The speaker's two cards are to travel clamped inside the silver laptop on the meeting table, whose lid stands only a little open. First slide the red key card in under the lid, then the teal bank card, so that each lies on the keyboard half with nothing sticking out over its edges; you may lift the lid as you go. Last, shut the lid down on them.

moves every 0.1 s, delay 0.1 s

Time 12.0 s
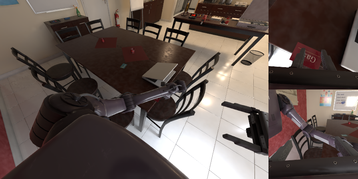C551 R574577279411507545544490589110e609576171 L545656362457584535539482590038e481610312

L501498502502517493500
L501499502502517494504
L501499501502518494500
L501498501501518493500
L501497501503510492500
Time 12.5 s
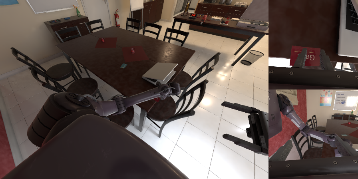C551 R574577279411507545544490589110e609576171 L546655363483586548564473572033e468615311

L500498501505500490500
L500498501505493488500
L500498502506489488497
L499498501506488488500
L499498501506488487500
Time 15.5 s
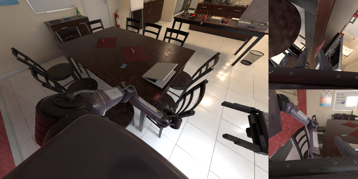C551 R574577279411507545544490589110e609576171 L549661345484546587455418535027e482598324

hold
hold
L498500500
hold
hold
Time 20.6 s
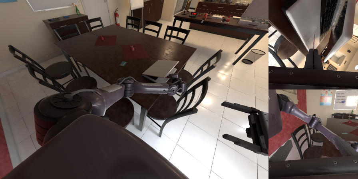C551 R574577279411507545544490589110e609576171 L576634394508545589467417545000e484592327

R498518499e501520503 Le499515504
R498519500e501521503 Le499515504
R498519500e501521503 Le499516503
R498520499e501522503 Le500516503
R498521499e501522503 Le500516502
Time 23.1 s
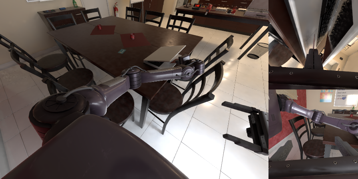C551 R574577279411507545544490589110e609576171 L577601401485540590462414533000e496577328

L488506514
L487507512
L489507508500500499514
L494504503
L497501501500500500500
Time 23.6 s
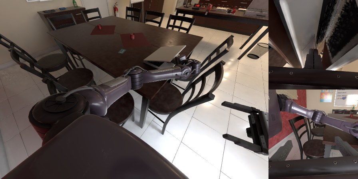C551 R574577279411507545544490589110e610576171 L573604405484540590461413532000e495578329

L498499500
hold
hold
L499500499
L501502498498500497500
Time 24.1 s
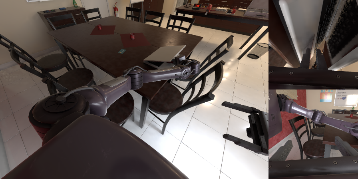C551 R574577279411507545544490589110e610576171 L573604405484540590461414532014e495578329

L503503496495500494500
L505502493494500493500
L507501492495500494503
L510498491497500496500
L512495489499500498512
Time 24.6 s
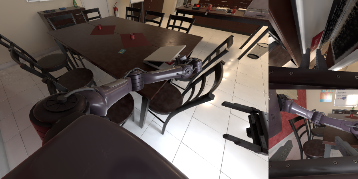C551 R574577279411507545544490589110e610576171 L577605402489549586453421539014e497580327

L515489486
L517484484
L510488489
L502495496
R498499500
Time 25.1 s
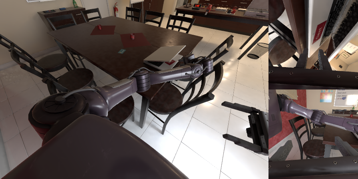C551 R574577279411507545544490589110e609576171 L584600396489549586453421539026e503576324

hold
hold
hold
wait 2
L497500500
hold
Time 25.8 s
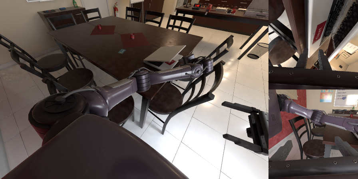C551 R574577279411507545544490589110e609576171 L584600396489549586453421539026e503577324

L498499499
hold
hold
L499478496499510507500
L500458493498521514497
L498452493499524516500
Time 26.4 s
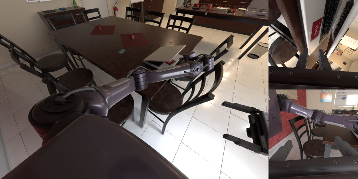C551 R574577279411507545544490589110e609576171 L584589394500550587473417548026e497576328

L496457494499524516500
L490465499499523518497
L482474505499521519500
L472485512499520520500
L465493517500519521500
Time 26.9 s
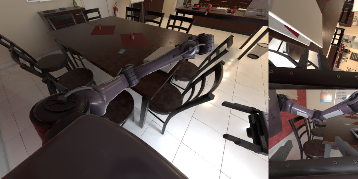C551 R574577279411507545544490589110e610576171 L575574397517555582526418550022e487580332

L461499520500519522500
L459500521500519522500
L457502522500518522500
L457503522499518522500
L457505523499518522500
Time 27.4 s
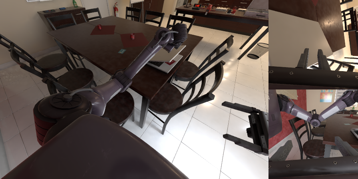C551 R574577279411507545544490589110e610576171 L552575409520564574573439532022e479588332

L456507524499518522500
L452508526499514518500
L449510528499509513500
L448513530499507510500
L448515530499506509500
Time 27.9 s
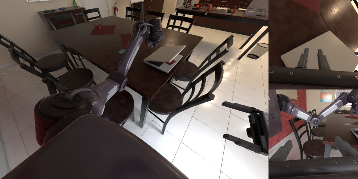C551 R574577279411507545544490589110e610576171 L528581423517570569591462515022e471587334

L448516530499505509500
L449516530499505509500
L449516530500505508500
L449517530500505508500
L449518530499505509500
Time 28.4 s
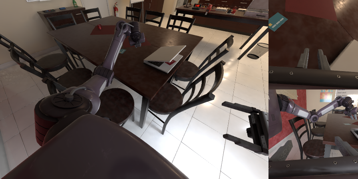C551 R574576279411507545544490589110e610576170 L497592442511574566598480505022e453581339

L450517531499505509500
L450517530499505508500
L450516530500505508500
L450516530500506509500
L454515528500505509500e508478506
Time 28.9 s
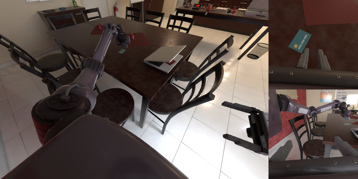C551 R574576279411507545544490589110e610576170 L471601459506577564600495496022e445570341

L472508516500503505500e510487504
L493502503e507495502
hold
hold
hold
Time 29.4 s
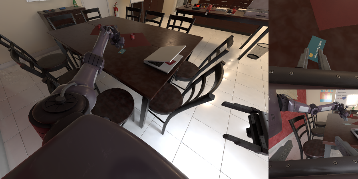C551 R574577279411507545544490589110e610576170 L464604463505577563600500493022e447566342

L501499498
L501504500500500500497
L500512503
L501518504
L501520505
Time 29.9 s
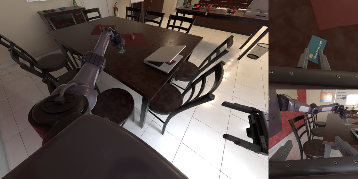C551 R574577279411507545544490589110e610576170 L464609465505577563600500493019e450565343

L500517504
L500513500
L500508496
L501503492
L502503486
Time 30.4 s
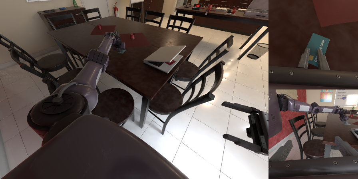C551 R574577279411507545544490589110e610576171 L465615466505577564600499493019e452565343

L503503479
L505504473
L506504469
L506504466499500500500
L506504465e480521486
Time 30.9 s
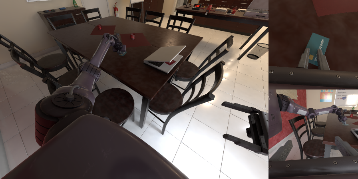C551 R574577279411507545544490589110e610576171 L468615451504576565600500493019e437579337

L507504465
L507504466
L506504466
L507504466
L505500473
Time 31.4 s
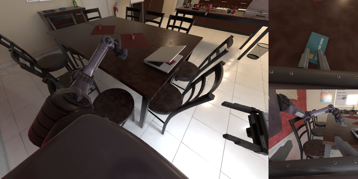C551 R574577279411507545544490589110e610576171 L472615434505576565600500493019e427587330

L502493486
L500489496499503500500
L501490500500509500500
L501494501500514500500
L501497501500516500500e498496501
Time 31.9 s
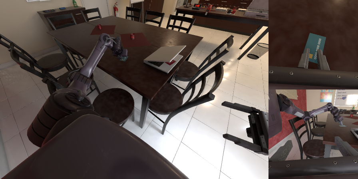C551 R574577279411507545544490589110e610576171 L473612433514577562598500478019e425585329

L501497501500517500500
L502498501500517500500
L502497502500516500500
L502497501500516500500
L502497501500517500500
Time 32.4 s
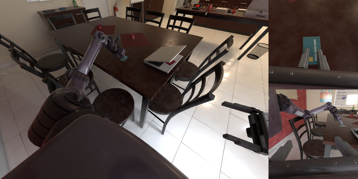C551 R574577279411507545544490589110e610576171 L474611434533577554585500448019e425582330

L501498500500517500500
L501498500500516500503
L501498501500516500500
L502497501500517500500
L502497500500517500500
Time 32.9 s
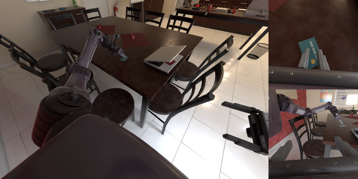C551 R574577279411507545544490589110e610576171 L474610435548577542567500425019e430575336

L501497499500512500500
L500498498500506500500
L500499498
hold
hold
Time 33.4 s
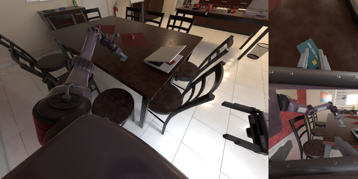C551 R574577279411507545544490589110e610576171 L475610435552577536557499418022e433569338

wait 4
L501498497
L502498497
hold
hold
L500499498
hold
hold
